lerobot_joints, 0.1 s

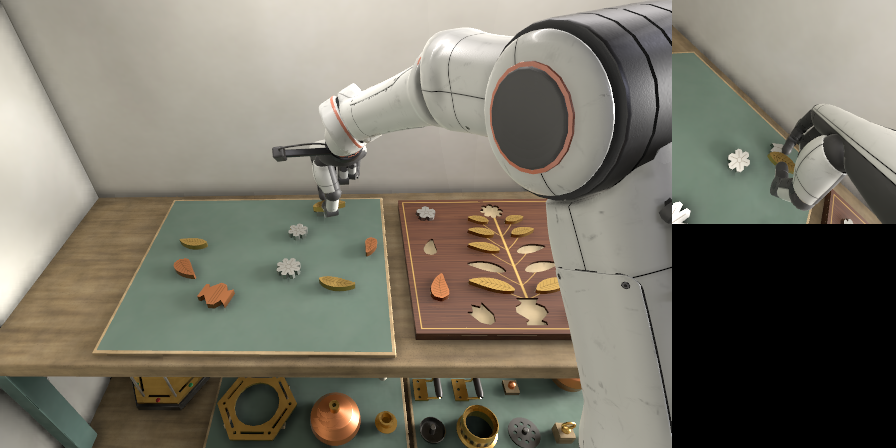R joints -35 29 91 -21 27 16, 648 411 57, -1 2 -100, 92 40 0, 8, tips 24 45 155, 25 84 157, 9 64 89, -14 61 79, -31 59 72. Torso joints 377. Base. Camera -35 213 605, 74 19 -65, 22 -97 -4
{"j1.pos": -34.8, "j2.pos": 29.5, "j3.pos": 91.3, "j4.pos": -20.9, "j5.pos": 27.0, "j6.pos": 15.9, "grip.pos": 6, "thumb_x.pos": 24.3, "thumb_y.pos": 45.3, "thumb_z.pos": 155.0, "index_x.pos": 25.3, "index_y.pos": 83.7, "index_z.pos": 157.0, "middle_x.pos": 9.1, "middle_y.pos": 64.5, "middle_z.pos": 88.9, "ring_x.pos": -14.3, "ring_y.pos": 60.8, "ring_z.pos": 79.4, "little_x.pos": -31.2, "little_y.pos": 59.2, "little_z.pos": 72.1, "t1.pos": 377.1, "forward.pos": 0.0, "left.pos": 0.0, "turn_left.pos": 0.0}

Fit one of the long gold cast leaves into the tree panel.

{"j1.pos": -28.8, "j2.pos": 25.2, "j3.pos": 97.3, "j4.pos": -9.0, "j5.pos": 24.6, "j6.pos": -0.1, "grip.pos": 0, "thumb_x.pos": 25.5, "thumb_y.pos": 57.2, "thumb_z.pos": 149.7, "index_x.pos": 26.7, "index_y.pos": 73.4, "index_z.pos": 151.6, "middle_x.pos": 9.1, "middle_y.pos": 64.5, "middle_z.pos": 88.8, "ring_x.pos": -14.7, "ring_y.pos": 60.6, "ring_z.pos": 79.4, "little_x.pos": -30.4, "little_y.pos": 58.9, "little_z.pos": 72.5, "t1.pos": 377.1, "forward.pos": -0.1, "left.pos": 0.1, "turn_left.pos": 0.0}
